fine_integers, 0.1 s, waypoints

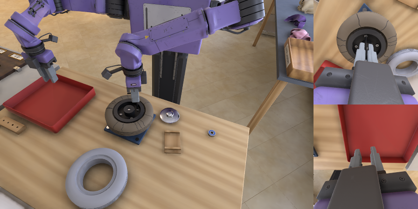R 431 -420 171, 0 0 -100, 0 -100 0, 25. L 439 -55 150, 0 0 -100, 95 32 0, 8. Base. Camera 898 123 637, -67 -13 -73, -22 98 2
43129,-41984,17143,31407,57,-25,2455,43903,-5496,15024,18289,25515,0,809,0,0,0

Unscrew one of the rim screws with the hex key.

43054,-41956,17177,31451,111,-94,2455,43895,-5333,14825,18133,25593,2,0,46,0,-1
